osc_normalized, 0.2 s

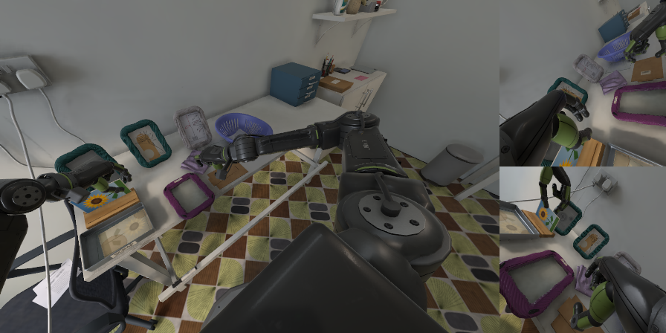R 509 -193 100, 26 12 -96, 87 41 29, 34, tips 15 13 110, 15 80 111, 6 44 75, -10 40 66, -21 39 60. L 590 62 149, 15 -23 -96, -67 69 -27, 19, tips 15 -30 124, 24 -64 126, 6 -64 125, -10 -40 66, -21 -39 59. Base. Camera 85 -51 577, 53 -43 -73, -63 -78 0

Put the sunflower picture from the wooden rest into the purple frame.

[0.000, 0.000, 0.000, 0.000, 0.000, 0.000, 0.29, 0.000, 0.000, 0.000, 0.000, 0.000, 0.000, 0.000, 0.000, 0.000, 0.000, 0.000, 0.000, 0.000, 0.000, 0.000, 0.182, 0.189, -0.028, 0.048, 0.057, 0.437, 0.60, 0.000, 0.000, 0.000, 0.000, 0.000, 0.000, 0.000, 0.000, 0.000, 0.000, 0.000, 0.000, 0.000, 0.000, 0.000, 0.000, 0.000, 0.000]
